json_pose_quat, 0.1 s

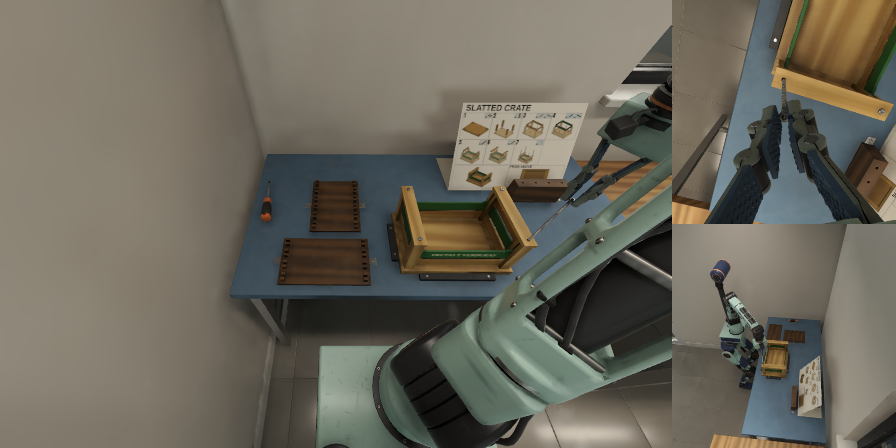R 359 -360 311, 0 0 -100, 84 54 0, 9. Base. Head 0 53. Camera -5 135 688, 61 0 -79, 0 -100 0
{"arm": {"position": [0.359, -0.360, 0.311], "rotation": [0.001, -0.480, -0.877, -0.002], "gripper": 0.009}, "base": [0.000, 0.000, 0.000], "head": [0.001, 0.918]}

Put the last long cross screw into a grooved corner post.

{"arm": {"position": [0.359, -0.361, 0.304], "gripper": 0.000}}
